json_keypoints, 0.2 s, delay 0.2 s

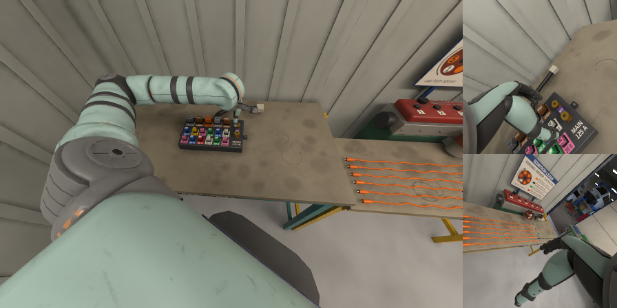R 356 -472 398, 0 0 -100, 91 -42 0, 81, tips 13 -10 103, 18 89 104, 3 90 105. L 443 290 183, 0 0 -100, -90 -43 0, 60, tips 13 -3 105, 18 -76 106, 4 -76 105. Base. Camera 65 42 599, 45 33 -83, 57 -82 -2
{"right": {"points": [356.0, -471.8, 518.2, 310.5, -450.5, 398.2, 401.7, -493.0, 398.3], "thumb": [12.6, -10.4, 103.3], "index": [17.8, 89.0, 104.3], "middle": [3.4, 89.6, 105.3]}, "left": {"points": [442.4, 290.2, 302.6, 406.6, 272.8, 182.5, 478.9, 307.1, 182.7], "thumb": [13.3, -3.1, 104.7], "index": [17.8, -75.8, 105.5], "middle": [3.7, -75.6, 104.9]}, "base": [0.0, 0.0, 0.000]}

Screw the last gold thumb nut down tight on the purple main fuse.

{"right": {"points": [355.7, -472.1, 518.0, 310.2, -450.9, 397.9, 401.4, -493.4, 398.0]}, "left": {"points": [431.7, 282.1, 312.3, 394.8, 264.8, 192.5, 467.1, 299.7, 192.1], "thumb": [12.7, -3.1, 104.6], "index": [17.5, -76.5, 105.5], "middle": [3.8, -75.7, 104.9]}, "base": [-0.2, -0.1, 0.000]}
